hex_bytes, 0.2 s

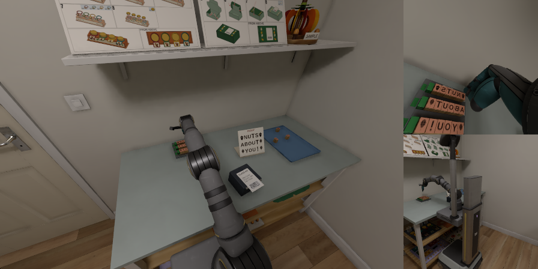R -108 546 712, -12 98 12, 1 -12 99, 0, tips 18 37 68, 15 40 105, 5 36 63. Base. Camera 676, 0 62 79, 100 0 0

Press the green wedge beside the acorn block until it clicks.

6647F9785849883A3AFFF800800800800800800800800800800800800
